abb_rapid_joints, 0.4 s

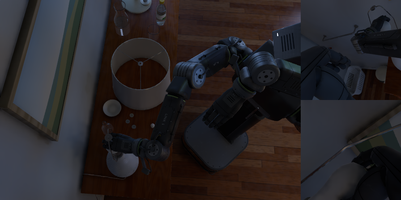R joints 119 3 -139 52 77 -81 88, 712 -217 524, 16 -46 -88, 62 -64 45, 57, tips 12 7 104, 18 76 105, 3 77 106, -11 70 102, -23 70 91. L joints 169 1 -123 72 -40 81 -127, 409 -43 761, 0 0 -100, -100 0 0, 81, tips 13 10 103, 18 -89 104, 3 -89 105, -11 -90 102, -24 -88 86. Torso joints 946. Camera 743 23 1554, -24 -27 -93, -76 65 1
T_ROB_R: MoveAbsJ [119.2,3.4,-139.1,52.1,76.9,-81.1,87.6], vmax, fine, tool0;
T_ROB_R: g_MoveTo 57.0;
T_ROB_R: Set_thumb [12.3,6.8,104.4];
T_ROB_R: Set_index [18.1,76.3,105.1];
T_ROB_R: Set_middle [3.1,76.6,105.5];
T_ROB_R: Set_ring [-11.1,70.2,102.0];
T_ROB_R: Set_little [-23.2,70.1,91.5];
T_ROB_L: MoveAbsJ [169.4,1.0,-122.9,71.8,-39.5,80.8,-126.7], vmax, fine, tool0;
T_ROB_L: g_MoveTo 80.6;
T_ROB_L: Set_thumb [12.6,10.3,103.3];
T_ROB_L: Set_index [17.8,-89.0,104.3];
T_ROB_L: Set_middle [3.3,-89.5,105.3];
T_ROB_L: Set_ring [-10.6,-90.1,102.1];
T_ROB_L: Set_little [-23.7,-87.8,85.8];
Set_torso [945.7];

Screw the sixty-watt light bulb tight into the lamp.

T_ROB_R: MoveAbsJ [119.3,2.0,-140.8,50.8,78.9,-81.1,88.1], vmax, fine, tool0;
T_ROB_R: g_MoveTo 63.2;
T_ROB_R: Set_thumb [12.7,3.0,104.4];
T_ROB_R: Set_index [18.3,79.7,105.1];
T_ROB_R: Set_middle [3.1,80.1,105.5];
T_ROB_R: Set_ring [-11.3,73.9,102.0];
T_ROB_R: Set_little [-23.2,72.7,91.5];
T_ROB_L: MoveAbsJ [169.4,1.1,-122.9,71.8,-39.5,80.8,-126.7], vmax, fine, tool0;
